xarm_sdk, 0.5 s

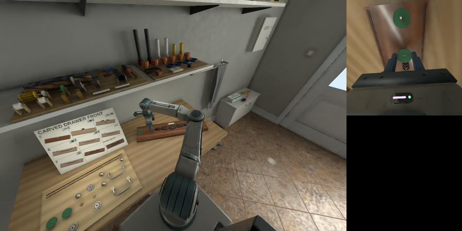R 587 -195 71, 0 0 -100, 87 -50 -1, 39. Base. Camera -15 93 765, 55 -50 -67, -67 -74 0
arm.set_servo_cartesian([586.9, -195.5, 70.5, -179.7, -0.1, 60.1])
arm.set_gripper_position(302)
base.move(0.0, 0.0, 0.0)

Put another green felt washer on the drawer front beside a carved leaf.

arm.set_servo_cartesian([585.6, -197.8, 51.7, -179.7, 0.0, 60.1])
arm.set_gripper_position(215)
